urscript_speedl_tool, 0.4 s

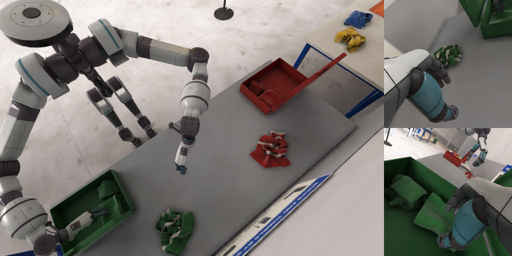R -598 1099 -11, 25 95 18, 77 -31 55, 56, tips 22 20 153, 30 96 154, 6 96 154. L -112 972 258, 0 100 0, 24 0 97, 55, tips 21 -20 153, 30 -95 154, 6 -96 155. Base. Camera 1988, -6 90 42, 100 7 0

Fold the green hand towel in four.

speedl(in_tool([0.000, 0.011, -0.038, 0.00, 0.00, 0.00]), a=5) # right
rq_move(135) # right
set_thumb([0.000, 0.000, 0.000]) # right
set_index([0.000, 0.000, 0.000]) # right
set_middle([0.000, 0.000, 0.000]) # right
speedl(in_tool([0.000, 0.000, 0.000, 0.00, 0.00, 0.00]), a=5) # left
rq_move(136) # left
set_thumb([0.000, 0.000, 0.000]) # left
set_index([0.000, 0.000, 0.000]) # left
set_middle([0.000, 0.000, 0.000]) # left
set_base([0.000, 0.000, 0.000])
